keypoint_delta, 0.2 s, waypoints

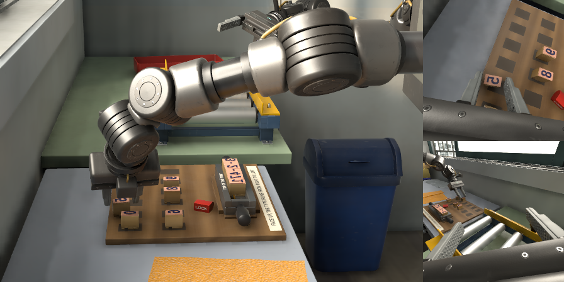R 75 292 1610, -71 13 -70, -70 -30 65, 110. L -149 478 1051, -15 79 60, 97 0 24, 39. Base. Camera 512, 1 33 94, 100 -2 0

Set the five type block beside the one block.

R500500500499500501499501501 L500505500499500500500500500 B500500500
